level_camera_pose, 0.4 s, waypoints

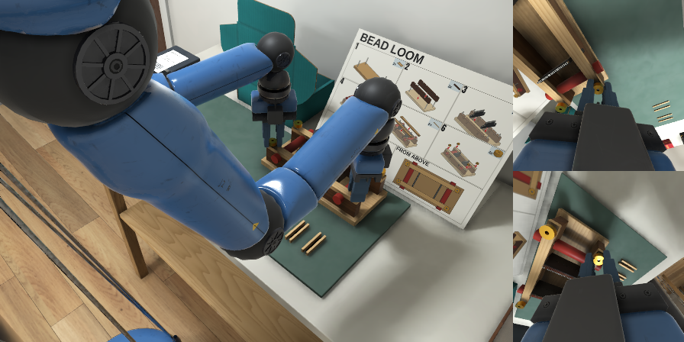R 199 641 602, 0 100 0, 0 0 -100, 19. L 32 641 768, 0 100 0, -100 0 -6, 19. Base. Camera 734, -1 69 72, 100 1 0
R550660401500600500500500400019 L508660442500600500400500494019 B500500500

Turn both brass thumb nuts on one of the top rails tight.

R545660396500600500500500400000 L503660437499600500400499495000
